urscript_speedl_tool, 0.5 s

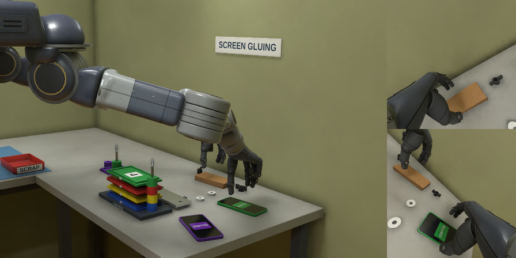R 142 436 1301, 1 100 1, 68 -1 73, 72, tips 15 3 124, 24 90 125, 7 90 125, -10 40 66, -21 39 59. L 69 428 1526, 0 100 0, -68 0 -74, 63, tips 15 -8 125, 24 -86 126, 6 -86 125, -10 -40 66, -21 -39 59. Base. Camera 500, 0 20 98, 100 -2 0

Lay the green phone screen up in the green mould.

speedl(in_tool([-0.002, 0.000, 0.001, 0.00, 0.00, 0.00]), a=5) # right
rq_move(64) # right
set_thumb([0.000, 0.000, 0.000]) # right
set_index([0.000, 0.000, 0.000]) # right
set_middle([0.000, 0.000, 0.000]) # right
set_ring([0.000, 0.000, 0.000]) # right
set_little([0.000, 0.000, 0.000]) # right
speedl(in_tool([0.002, -0.001, 0.001, 0.00, 0.00, 0.00]), a=5) # left
rq_move(88) # left
set_thumb([0.000, 0.000, 0.000]) # left
set_index([0.000, 0.000, 0.000]) # left
set_middle([0.000, 0.000, 0.000]) # left
set_ring([0.000, 0.000, 0.000]) # left
set_little([0.000, 0.000, 0.000]) # left
set_base([0.001, -0.001, -0.001])
